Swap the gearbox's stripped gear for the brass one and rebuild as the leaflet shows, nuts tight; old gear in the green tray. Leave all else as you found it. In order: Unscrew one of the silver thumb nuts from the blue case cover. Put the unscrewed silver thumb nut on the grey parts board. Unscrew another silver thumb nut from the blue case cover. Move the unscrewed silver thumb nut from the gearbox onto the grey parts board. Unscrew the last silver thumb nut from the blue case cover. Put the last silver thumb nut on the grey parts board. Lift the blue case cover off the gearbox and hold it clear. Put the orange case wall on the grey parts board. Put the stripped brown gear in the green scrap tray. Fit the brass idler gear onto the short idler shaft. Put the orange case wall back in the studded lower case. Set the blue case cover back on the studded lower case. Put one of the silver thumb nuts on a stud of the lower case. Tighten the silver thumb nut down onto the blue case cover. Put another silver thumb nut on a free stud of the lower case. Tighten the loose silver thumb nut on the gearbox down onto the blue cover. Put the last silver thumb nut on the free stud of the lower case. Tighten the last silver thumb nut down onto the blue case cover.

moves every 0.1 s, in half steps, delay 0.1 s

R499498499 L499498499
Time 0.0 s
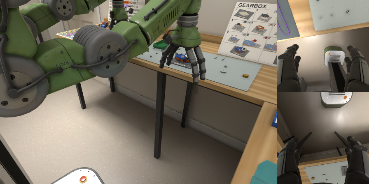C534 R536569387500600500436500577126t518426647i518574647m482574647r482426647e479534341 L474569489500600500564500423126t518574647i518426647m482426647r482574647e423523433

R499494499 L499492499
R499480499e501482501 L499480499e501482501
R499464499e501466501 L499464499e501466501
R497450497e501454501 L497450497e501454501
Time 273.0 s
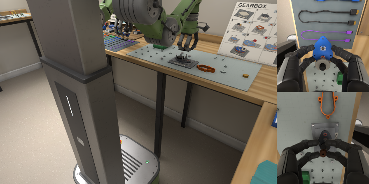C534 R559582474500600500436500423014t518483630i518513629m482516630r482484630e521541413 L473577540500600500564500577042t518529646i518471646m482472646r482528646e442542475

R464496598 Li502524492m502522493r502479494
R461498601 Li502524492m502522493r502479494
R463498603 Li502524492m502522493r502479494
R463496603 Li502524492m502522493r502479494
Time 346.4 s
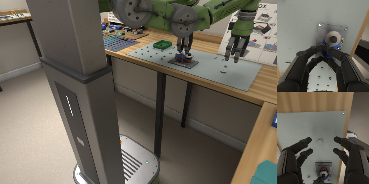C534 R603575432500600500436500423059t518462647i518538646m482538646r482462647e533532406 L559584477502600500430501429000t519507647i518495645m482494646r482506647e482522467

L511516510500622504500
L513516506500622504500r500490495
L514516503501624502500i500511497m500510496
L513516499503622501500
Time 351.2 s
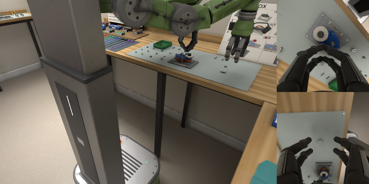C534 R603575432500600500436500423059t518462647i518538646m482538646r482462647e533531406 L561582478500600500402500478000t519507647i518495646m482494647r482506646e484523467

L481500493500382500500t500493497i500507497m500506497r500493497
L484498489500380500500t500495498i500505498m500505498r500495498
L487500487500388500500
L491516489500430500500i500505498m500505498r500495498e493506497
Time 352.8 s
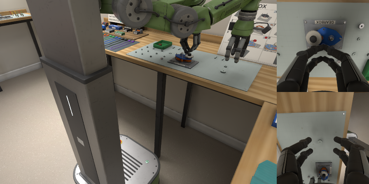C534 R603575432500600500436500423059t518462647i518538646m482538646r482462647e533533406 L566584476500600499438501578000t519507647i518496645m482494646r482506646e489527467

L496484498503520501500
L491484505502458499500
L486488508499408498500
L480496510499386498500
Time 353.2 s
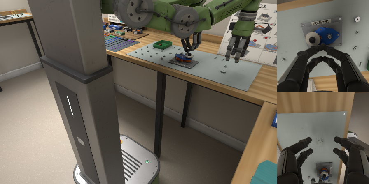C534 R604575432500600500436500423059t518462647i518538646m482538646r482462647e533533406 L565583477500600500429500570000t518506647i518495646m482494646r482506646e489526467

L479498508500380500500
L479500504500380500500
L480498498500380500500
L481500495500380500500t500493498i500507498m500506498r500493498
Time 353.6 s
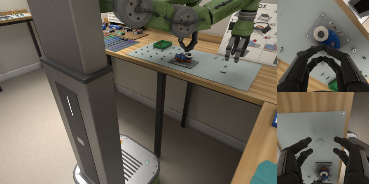C534 R603575432500600500436500423059t518462647i518538646m482538646r482462647e533533406 L561582478500600500401500490000t518506647i518495646m482494646r482506646e485523467

L483498492500380500500t500495498i500505498m500505498r500495498
L483498487500380500500m500505498
L485500488500388500500t500496498m500505498
L492516491500430500500
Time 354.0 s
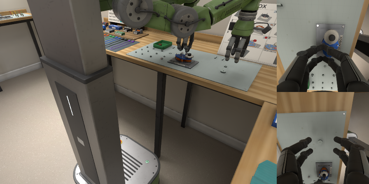C534 R603575432500600500436500423059t518462647i518538646m482538646r482462647e533533406 L558582476500600500454500411000t518507647i518495647m482494647r482506647e481518466

L496528498500482500500i500505498
L501522506500546500500r500495498
L502518511500596500500t500493497i500507498m500507497r500493497
L507518512501618502500t500491496i500510496m500510495r500490495
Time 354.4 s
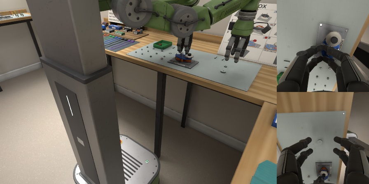C534 R603575432500600500436500423059t518462647i518538646m482538646r482462647e533533406 L559584476502600500435501424000t518507647i518495646m482494647r482506647e481520467

L511516510502622503500r500489495
L511516507502622503500i500511496m500510495
L514516503502622503500
L513516499502622503500t500490496
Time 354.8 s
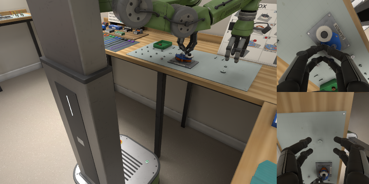C534 R603575432500600500436500423059t518462647i518538646m482538646r482462647e533533406 L562584478501600500400501503000t519507647i518496646m482494646r482506646e485522468

L513516494501624502500i500511496m500511495
L511516491501624502500
L507514489503614501500
L502500492503574501500
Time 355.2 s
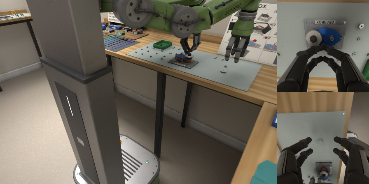C534 R603575432500600500436500423059t518462647i518538646m482538646r482462647e533533406 L566584476500600499431501572000t519507647i518496646m482494646r482506646e489523468

L498486497
L502484503
L510488508501502497500
hold
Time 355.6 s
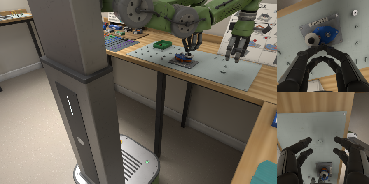C534 R603575432500600500436500423059t518462647i518538646m482538646r482462647e533533406 L567583477500600500448500585000t519506647i518495647m482494646r482506646e490523467

L501496502
hold
hold
L489500505500450500500
L481500507500400500500t500495498i500505498m500505498r500495498
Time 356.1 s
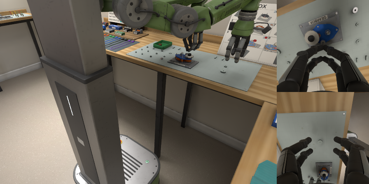C534 R603575432500600500436500423059t518462647i518538646m482538646r482462647e533533406 L568582477500600500448500586000t519506647i518495647m482494646r482506646e491523467

L475498506500382500500m500504498
L472498503500382500500t500496498e478496499
L471500499500380500500r500495498e478506499
Re503502501 L476500496500380500500i500505498e480500498
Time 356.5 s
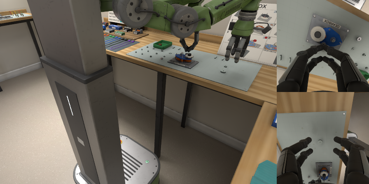C534 R603575432500600500436500423059t518462647i518538646m482538646r482462647e533533406 L563582478500600500401500512000t519507647i518495647m482494647r482506647e485521467

L480500494500380500500e483502496
Re503504501 L480498491500380500500r500496498e483500496
L483498487500380500500i500504498e485500495
Re503502501 L487502487499388498500t500496498m500504498e490502495
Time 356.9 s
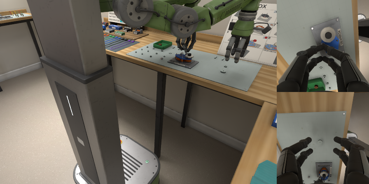C534 R603575432500600500436500423059t518462647i518538646m482538646r482462647e533533406 L559582477500600500421500439000t519507647i518495647m482494646r482506647e482522467

L492518491500430500500e495512496
L496528498500482500500e502514499
Re500494500 L501520506500544500500
L502516511500594500500t500494497i500506498m500507497r500494497
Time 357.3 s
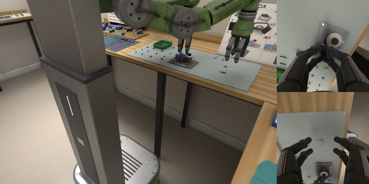C534 R603575432500600500436500423059t518462647i518538646m482538646r482462647e533533406 L558584475501600500458501409000t518507647i518495645m482493646r482506646e481523466

L507516512501618502500t500492496i500510496m500510495r500490495
L512516512502622503500
L511516507502622503500t500491497m500510496r500490496
L512516504502622503500i500510497
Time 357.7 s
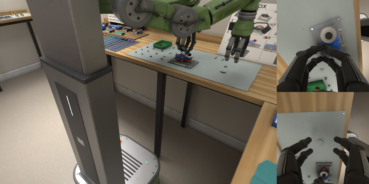C534 R603575432500600500436500423059t518462647i518538646m482538646r482462647e533533406 L561585478501600500405501470000t519507646i518496645m482494646r482506646e484526467

L513516499502622503500m500510496
L514516496501622502500
L511516491503624501500t500490496i500511496m500511495r500489495
L507514489503614501500
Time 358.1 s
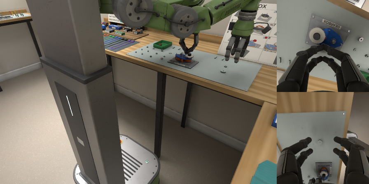C534 R603575432500600500436500423059t518462647i518538646m482538646r482462647e533533406 L565584477500600499417501555000t519507647i518496646m482494646r482505646e489527467

L502500492503574501500
L496486498502520499500
L491484505502458499500m500511496
L485488509500408500500
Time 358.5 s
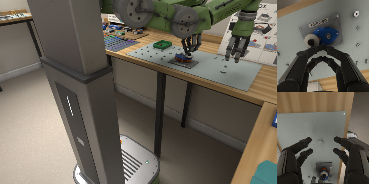C534 R604576432500600500436500423059t518462647i518538646m482538646r482462647e533533406 L566583476500600500442500582000t519506647i518495646m482494646r482505646e489527467

L480494510500384500500
L479498508500380500500m500511495e485494502
L480498503502380499500
L481500500500380500500
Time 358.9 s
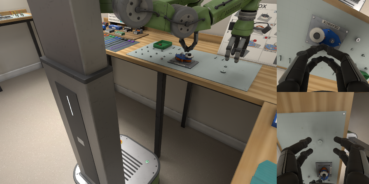C534 R603575432500600500436500423059t518462647i518538646m482538646r482462647e533533406 L562582478500600500401500512000t519506647i518495646m482494647r482506646e485524467

L481500495500380500500e485494498
L481498493500380500500t499494498i500507498m500507498r500493498
L483498487500380500500t499495498i500506498m500505498r500495498
L486502485500388500500i500505498r500495498
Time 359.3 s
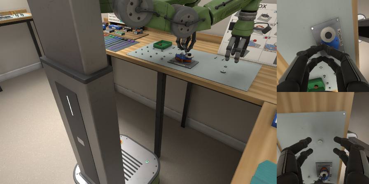C534 R603575432500600500436500423059t518462646i518538646m482538646r482462647e533533406 L559582477500600500428500430000t519506647i518495647m482494647r482506647e482522466

L492516491500430500500t500496497m500505497
L496528498500482500500
L500522507500546500500
L502516511500594500500t500493498i500506498m500507497r500493497
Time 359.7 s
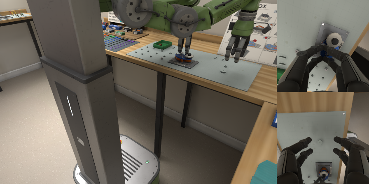C534 R603575432500600500436500423059t518462647i518538646m482538646r482462647e533533406 L558584475500600500462500407000t518508647i518496646m482494647r482506647e481522466

L507516512501616502500t500491496i500510496m500510495r500490495
L511516510501624502500
Re500498500 L511516507502624503500t500490496m500511495r500490495e519524505
L514516503502622503500
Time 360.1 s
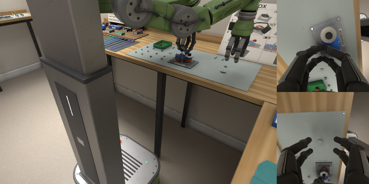C534 R603575432500600500436500423059t518462647i518538646m482538646r482462647e533533406 L561585478501600500404501470000t519507646i518496645m482494646r482505646e484525467

L513516499502622503500i500511497r500489496
L513516494501622502500
L511516491503624501500
L507514489503616501500
